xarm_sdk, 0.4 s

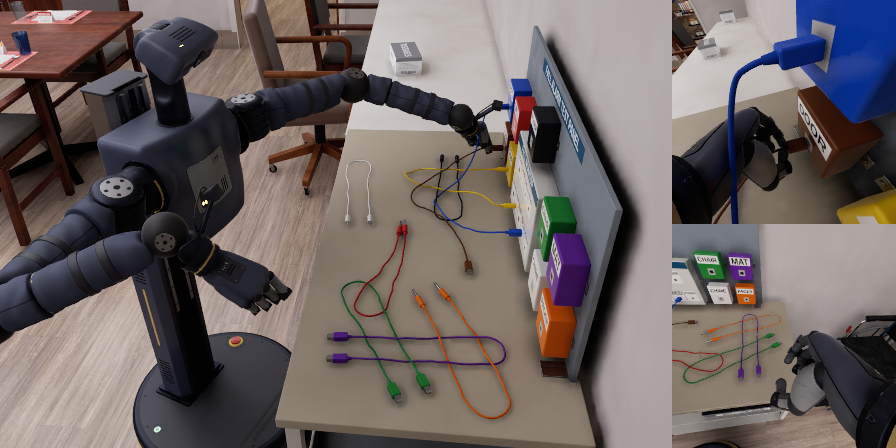R 436 -250 225, 4 50 -86, 100 -7 0, 14, tips 18 26 107, 18 67 108, 6 43 75, -10 40 67, -21 39 59. L 562 761 45, 46 20 -87, 36 -93 -2, 0, tips 15 -37 106, 19 -53 106, 7 -44 69, -10 -41 61, -22 -40 55. Base. Camera 949 -910 941, -40 72 -57, 88 47 -4
right.set_servo_cartesian([436.3, -250.1, 225.4, 179.9, -30.2, 85.9])
right.set_gripper_position(127)
right.move_thumb(17.5, 26.1, 106.6)
right.move_index(17.6, 67.4, 107.8)
right.move_middle(6.1, 43.4, 74.5)
right.move_ring(-9.9, 40.0, 66.6)
right.move_little(-21.3, 39.0, 59.2)
left.set_servo_cartesian([561.5, 761.4, 45.0, -178.5, -30.0, 20.5])
left.set_gripper_position(0)
left.move_thumb(15.5, -36.5, 105.9)
left.move_index(19.2, -52.8, 106.1)
left.move_middle(6.6, -43.5, 68.8)
left.move_ring(-9.8, -41.4, 61.0)
left.move_little(-21.7, -40.4, 55.1)
base.move(0.0, 0.0, 0.0)

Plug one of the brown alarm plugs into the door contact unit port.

right.set_servo_cartesian([435.3, -250.9, 225.9, 179.9, -30.2, 86.0])
right.set_gripper_position(128)
right.move_thumb(17.5, 25.9, 106.7)
right.move_index(17.6, 67.5, 107.9)
right.move_middle(6.1, 43.5, 74.7)
right.move_ring(-9.9, 40.1, 66.8)
right.move_little(-21.1, 39.0, 59.0)
left.set_servo_cartesian([582.7, 759.5, 45.2, -178.9, -30.1, 19.7])
left.set_gripper_position(4)
left.move_thumb(19.5, -53.0, 96.4)
left.move_index(22.2, -37.8, 97.1)
left.move_middle(6.5, -43.5, 68.7)
left.move_ring(-9.9, -41.6, 60.8)
left.move_little(-21.4, -40.4, 54.9)
base.move(-0.2, 0.0, 0.0)
